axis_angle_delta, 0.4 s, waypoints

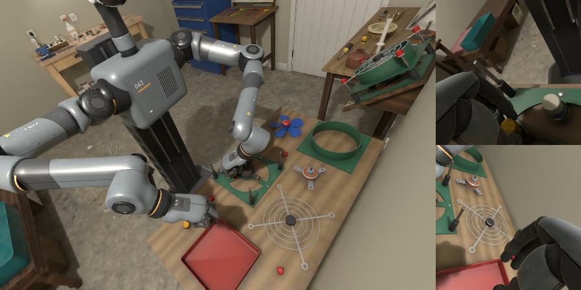R 517 -282 210, 1 0 -100, 80 60 0, 31, tips 17 23 123, 26 70 124, 6 71 124, -13 40 67. L 435 -26 49, 1 1 -100, 81 59 1, 16, tips 17 -31 123, 25 -64 125, 6 -64 124, -13 -41 60. Base. Camera 772 -376 731, -51 47 -72, 80 57 -20

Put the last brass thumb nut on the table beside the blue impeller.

right position: 0.0 -0.1 0.0; gripper: 3.0; thumb: 0.0 0.0 0.0; index: 0.0 -0.1 0.0; middle: 0.0 0.0 0.0; ring: 0.0 0.0 0.0
left position: -0.1 -0.1 0.0; rotation: -0.01 0.00 1.00 45.7; gripper: 0.1; thumb: 0.4 -2.8 -1.1; index: -0.1 1.5 -0.6; middle: 0.0 1.3 -0.6; ring: 0.0 -0.1 -0.3
base: 0.0 0.0 0.0
